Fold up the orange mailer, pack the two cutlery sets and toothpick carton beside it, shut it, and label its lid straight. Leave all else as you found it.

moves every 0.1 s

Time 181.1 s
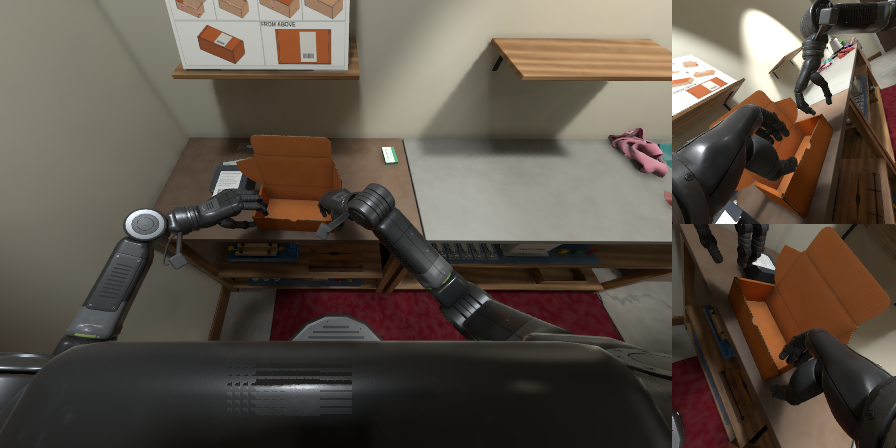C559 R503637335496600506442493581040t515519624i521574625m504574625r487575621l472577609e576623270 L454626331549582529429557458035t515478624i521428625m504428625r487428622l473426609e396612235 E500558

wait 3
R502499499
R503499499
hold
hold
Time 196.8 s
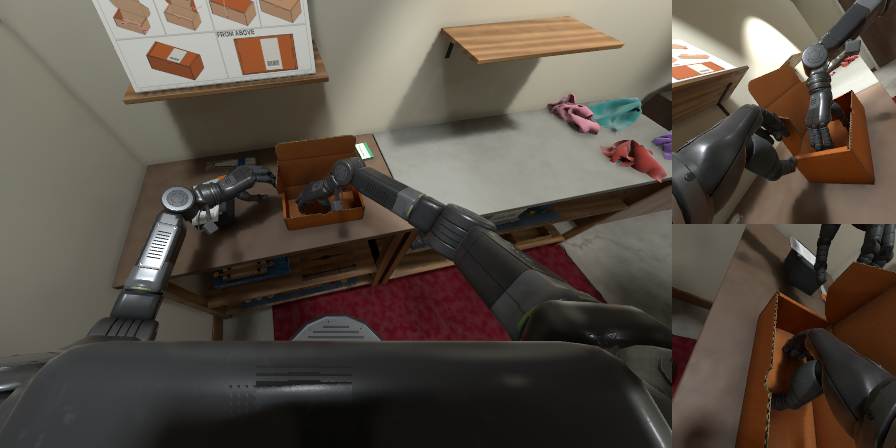C559 R489659358500600501401500516073t515502624i520591625m504589625r488591622l472592608e567598303 L457631358552575541440566454034t515478624i521429626m504428625r487428622l473426609e407617256 E500558

Rt499506500 L520503504505485493500i500498500
Ri501499500m499508502 L520503508503487496500i500497500
Rm499509501 L519502511501488499500
L513501509
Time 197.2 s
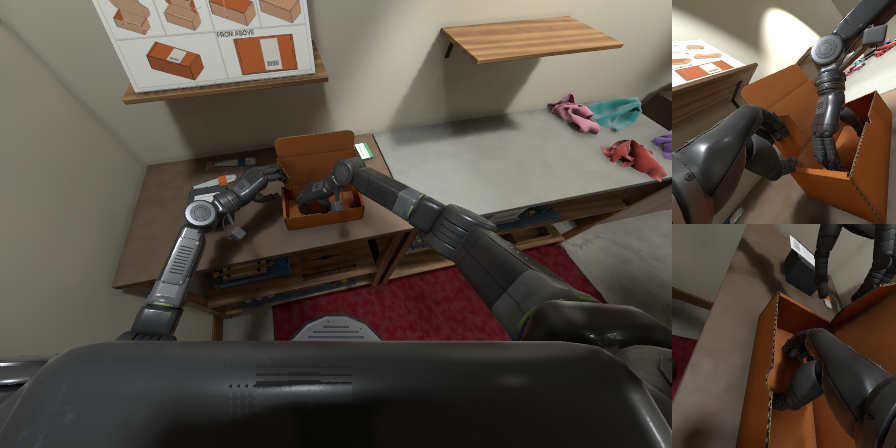C559 R489659358499600501401499516072t515503624i521591625m504590625r488591622l472592608e567598304 L464631361547571553453570447035t515478624i521427625m504429625r487428622l473426609e414623250 E500558

Ri500499500m499509502 L506501505500497500500
Li501500500
hold
Rt499506501 Li500501500
hold
Lm500498500
R503513498 L500501501
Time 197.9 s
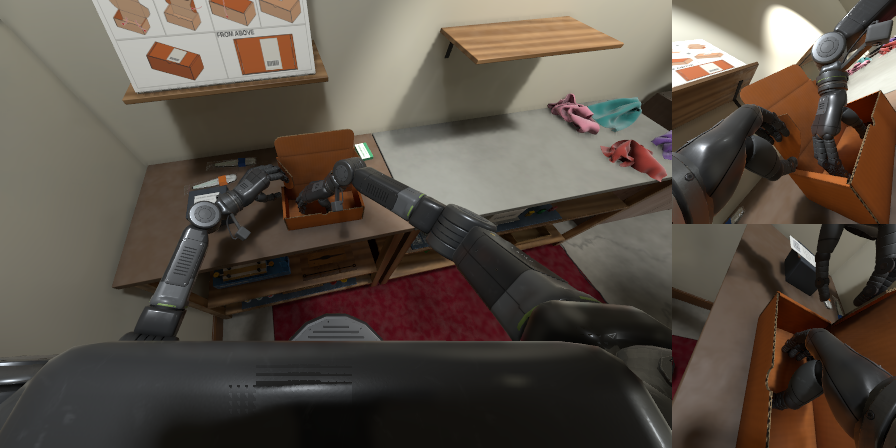C559 R489659358499600501401499516071t515503625i521590625m504590625r488591622l472592608e567598304 L465631361546571553454571447034t515478624i521428625m504429625r487428622l473426609e415623250 E500558

R503500498 L493500493500502500500
R503483498t500504500i500498500m500503501r500498500l500498501 L483497482500504501500
R502465498499503500500t501502500i500497500m501499500r500497500l500497501e516486507 L475493473497506503500
R502452498500507500500t501513499i500491500m501490498r500494500l500495501 L471489467494507506500
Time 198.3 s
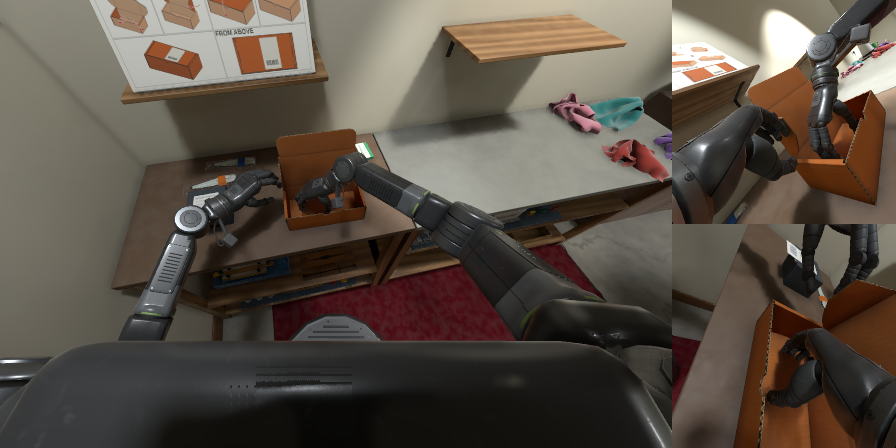C559 R490652356500600500402500518067t515508625i521588625m504593626r488589622l472590609e571596303 L459630353548572550450569448035t515478624i521428625m504427625r487428622l473426609e410621243 E500558

R506454491500510500500t502525497i499486500m500488498r500495500l500496500 L470486466492507508500
R510460484500513500500t500498500i500498500m500499500 L471486468490505510500t500503500i500497500m500498500r500497500l500497500
R519471474500514500500t499491500i500502500m500498500r500497500l500498500 L477491480489497509500
R525483465500513500500t499490501i500501500m500496501r500496500l500496500 L485498494490489507500
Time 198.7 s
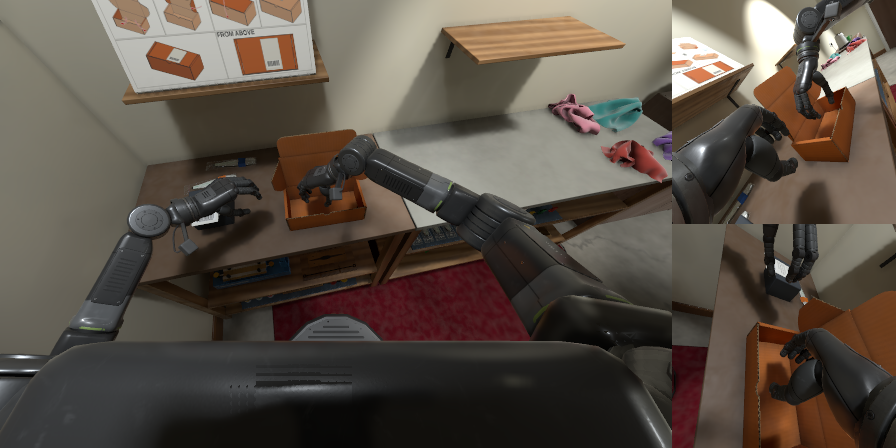C559 R494636351500600501406500534053t515515625i521581625m504586625r488584622l472586609e583592303 L447626342540583538440555442039t515480624i521426625m504426625r487425622l473423609e395610237 E500558

R531491462499513500500t500496500i500501500m500496500r500499500l500499500 L490502501490485506500t500503500i500497500m500497500r500497500l500497500
R534492465499512500500 L490503503490484506500i500498500m500498500r500498500l500498500
R538494473499508500500t500499500i500501500 L489503503491484506500t500505500i500496500m500496500r500496500l500496500
R542496480 L489503503491484505500t500502500i500498500m500498500r500498500l500498500
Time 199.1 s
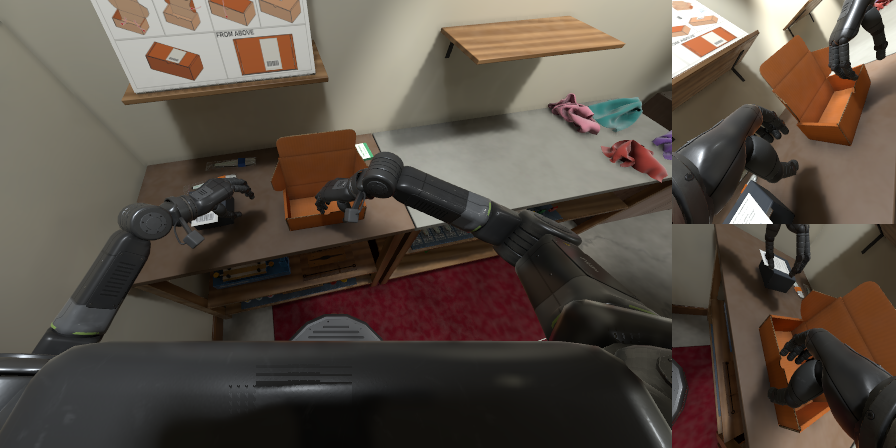C559 R507633337500600500413500549055t515512625i521582625m504582625r488582622l472584609e599594294 L441628343525591533451541423045t515483624i521423625m504423625r487422622l473420609e392608237 E500558

R548497487 L489503503491483505500t500505500i500495500m500495500r500495500l500495500
R551497492 L489502503491483506500t500502500i500498500m500498500r500498500l500498500
R551497493 L490502504491483506500t500505500i500495500m500495500r500495500l500496500
R549497494 L490503504491484506500t500504500l500497500
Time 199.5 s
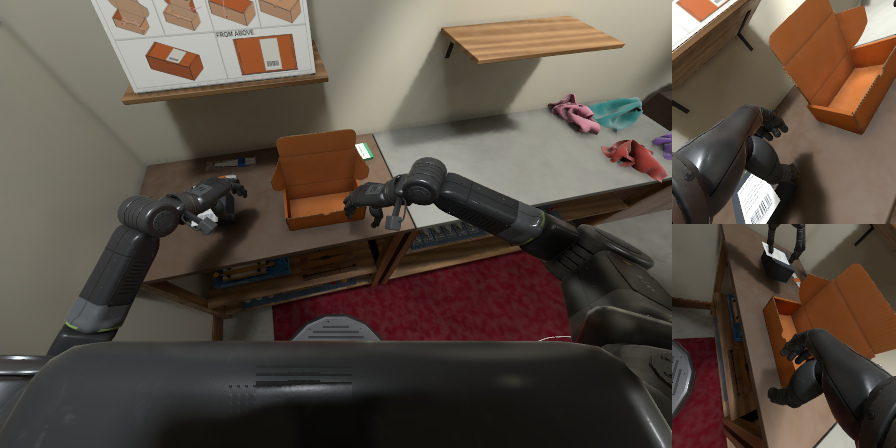C559 R527632333500600500413500549055t515512625i521582625m504582625r488582622l472584609e616589283 L435629344511596525468527409054t515487624i521419625m504419625r487418622l473416609e396612240 E500558

R533498496 L493502502494490504500
L497500501497496502500
R501499500
hold
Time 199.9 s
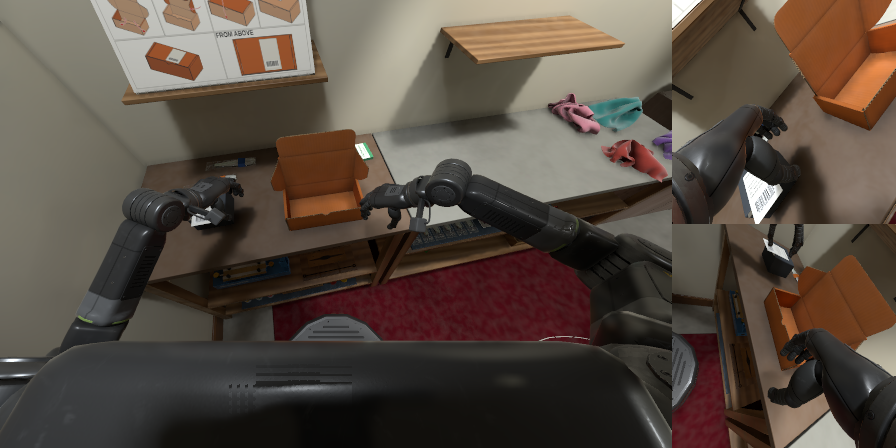C559 R535631331500600500413500549055t515512625i521582625m504582625r488582622l472584609e622586279 L433630344505598520476521405059t515490624i521416625m504416625r487415622l473413609e397613243 E500558

hold
hold
R522500499503499499500t500499500i500501500m500501500r500501500l500501500 L490500514498494500500r500499500
R544499498505498498500t500498500i500502500m500502500r500502500l500502500 L480502529496488500500t500501500i500499500m500499500l500499500
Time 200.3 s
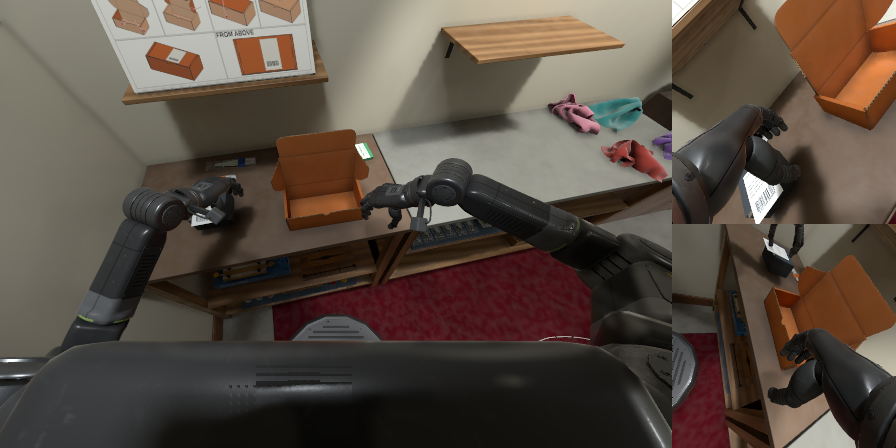C559 R538631331500600501413500548055t515512625i521582625m504582625r488583622l472585609e623585277 L432630346505598519479520404059t515490624i521416625m504416625r487415622l473413609e398613245 E500558

R556499498506498497500m500502500 L475502537494485500500
R555499498506497497500t500498500i500502500m500503500r500502500l500502500 L475502537494485500500r500499500
R555499498506497497500t500498500m500502500 L475501537495484500500
R555499498506497497500t500498500i500502500m500502500r500502500 L474501537495484500500t500501500i500499500m500499500l500499500
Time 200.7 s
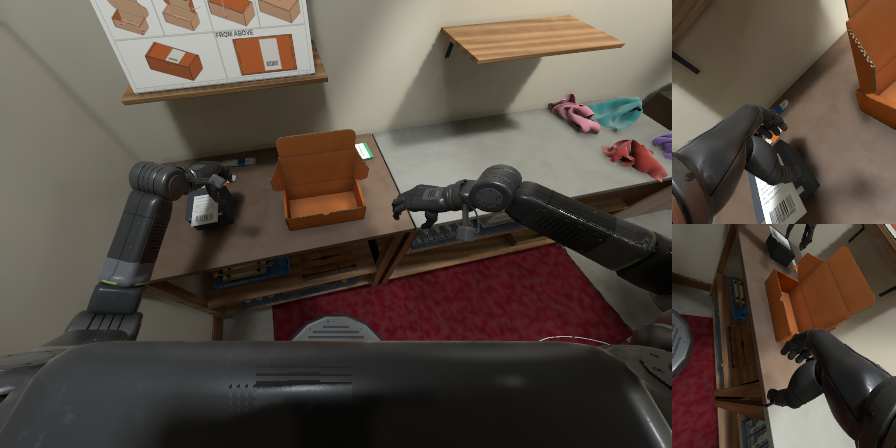C559 R560631331504599510411499545060t515509625i521584625m504585625r488585622l472588609e635575262 L421632361502599512500512401061t515491624i521415625m504415625r487414622l473412609e402613260 E500558

R554499498506497497500t500498500l500501500 L474501536495484500500
R554499498506498497500t500498500i500502500m500502500r500502500l500502500 L473502536495485500500r500499500
R554499498507498497500t500498500 L474503536495485500500
R554499498507497496500t500498500i500502500m500502500r500502500l500501500 L473504535495485500500
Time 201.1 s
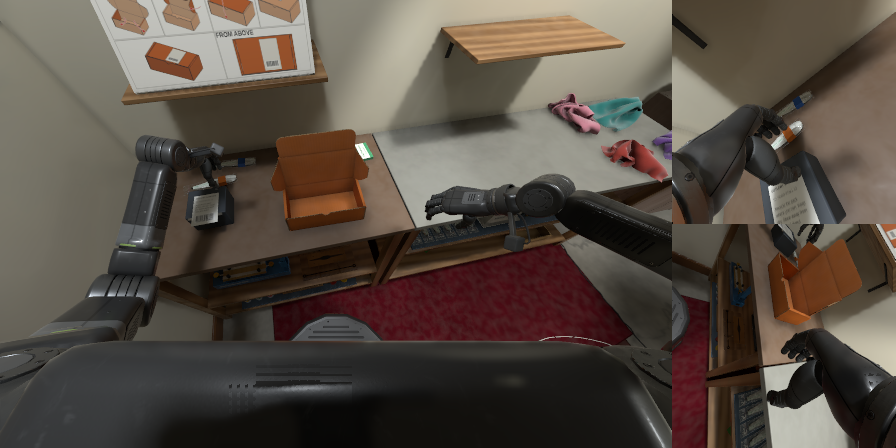C559 R583631330508598519409499542064t515507625i521587625m504587625r488587622l472590609e641563250 L411633376501600504522503402062t515492624i521414625m504414625r487413622l473411609e407608276 E500558

R554499498506497496500 L473509532497488501500
R554499498506497497500t500498500i500502500m500502500r500502500l500502499 L471515529498492501500
R553498498506497497500r500502500 L470522525
R550498497506497497500 L470524521
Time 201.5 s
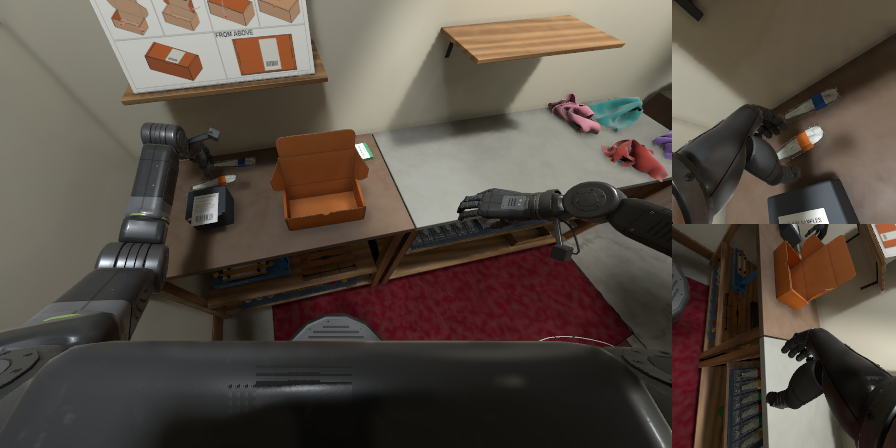C559 R606630330511595528408500538068t515505625i521589626m504589625r487589622l473589609e643553241 L399638388500600499534499406063t515492624i521414625m504414625r487413622l473411609e411601288 E500558

R532499498504498498500 L481517511
L492506504
hold
hold
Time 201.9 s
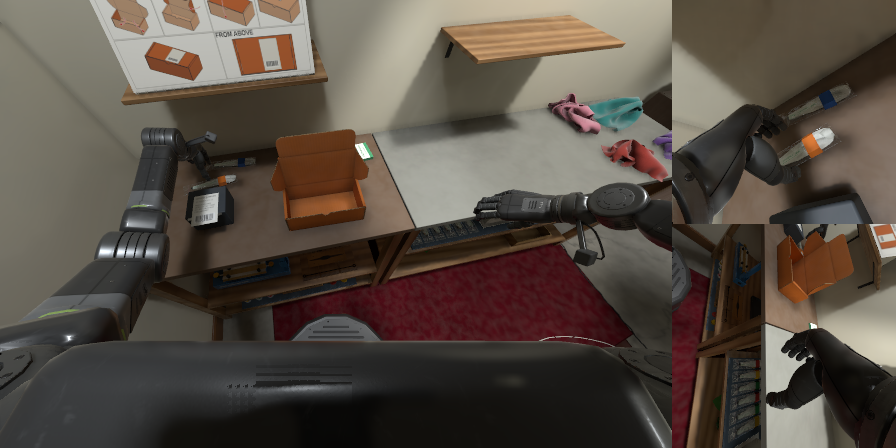C559 R614630329512594532407500537069t515505625i521589626m504589625r487590622l473589609e643551240 L394643391500600499534499406063t515492624i521414625m504414625r487413622l473411609e412599291 E500558

hold
hold
L499500499
R498498499 L498500499
hold
